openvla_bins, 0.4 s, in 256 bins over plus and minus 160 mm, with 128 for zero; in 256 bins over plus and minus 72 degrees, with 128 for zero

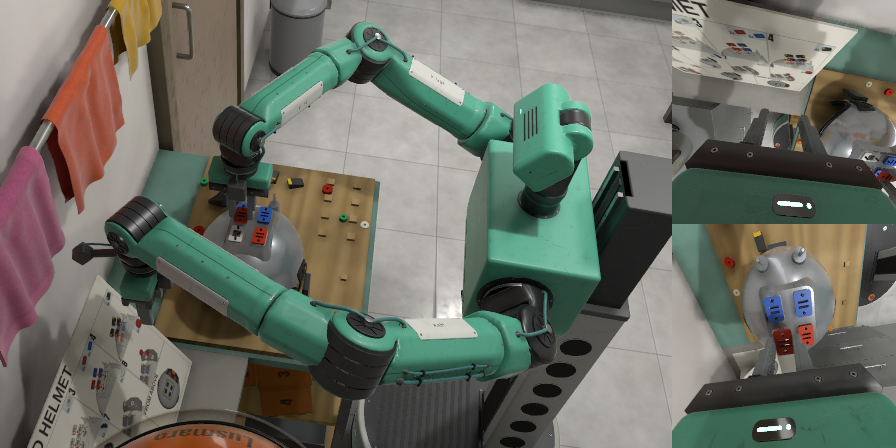R -183 -24 1385, -8 65 75, 99 14 -1, 25. L -315 138 1216, -9 65 76, 11 -75 65, 45. Base. Camera 1350, 10 -65 -75

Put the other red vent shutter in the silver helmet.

121 143 131 129 128 128 51 128 128 128 128 128 128 105 128 128 128
